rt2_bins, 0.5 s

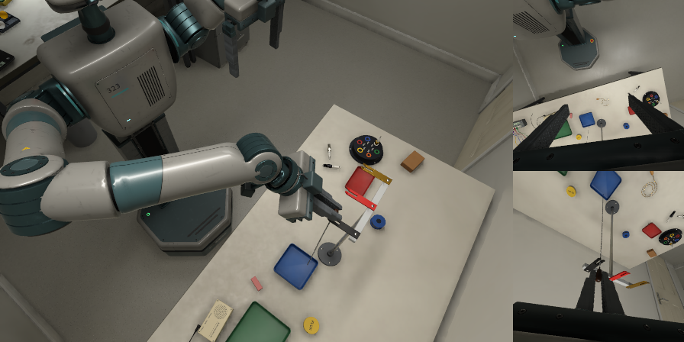R 763 93 546, 54 40 -74, -60 80 0, 12. L 381 227 652, 0 0 -100, 0 100 0, 128. Camera 810 -200 1197, -33 33 -88, 71 70 0

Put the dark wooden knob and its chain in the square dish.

0 112 126 129 128 128 128 235 128 128 128 128 128 128 0
